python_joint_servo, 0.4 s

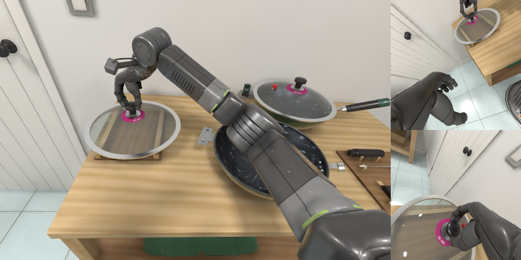R joints 86 24 -51 68 58 -80 12, 679 -145 123, 0 0 -100, 93 38 0, 34, tips 8 22 125, 29 68 125, 13 74 125, -10 41 63, -22 41 57. L joints 96 55 -52 114 90 -107 36, 422 240 202, -25 9 -96, -91 33 26, 67, tips 15 -6 124, 21 -88 126, 4 -87 125, -12 -88 122, -27 -87 110. Torso joints 205. Base. Head -30 33. Camera 138 -44 460, 65 -42 -64, -50 -87 7
right.servo_j([1.507, 0.416, -0.897, 1.191, 1.010, -1.401, 0.205])
right.gripper.move(0.034)
right.move_thumb(0.008, 0.022, 0.125)
right.move_index(0.029, 0.068, 0.125)
right.move_middle(0.013, 0.074, 0.125)
right.move_ring(-0.010, 0.041, 0.063)
right.move_little(-0.022, 0.041, 0.057)
left.servo_j([1.674, 0.962, -0.903, 1.983, 1.578, -1.864, 0.634])
left.gripper.move(0.067)
left.move_thumb(0.015, -0.006, 0.124)
left.move_index(0.021, -0.088, 0.126)
left.move_middle(0.004, -0.087, 0.125)
left.move_ring(-0.012, -0.088, 0.122)
left.move_little(-0.027, -0.087, 0.110)
torso.move(0.205)
base.move(0.000, 0.000, 0.000)
head.move(-0.524, 0.577)

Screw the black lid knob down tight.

right.servo_j([1.507, 0.417, -0.897, 1.192, 1.009, -1.402, 0.206])
right.gripper.move(0.020)
right.move_thumb(0.020, 0.032, 0.123)
right.move_index(0.019, 0.067, 0.125)
right.move_middle(0.003, 0.065, 0.123)
right.move_ring(-0.010, 0.041, 0.062)
left.move_index(0.021, -0.088, 0.125)
left.move_middle(0.004, -0.088, 0.125)
left.move_little(-0.028, -0.090, 0.108)
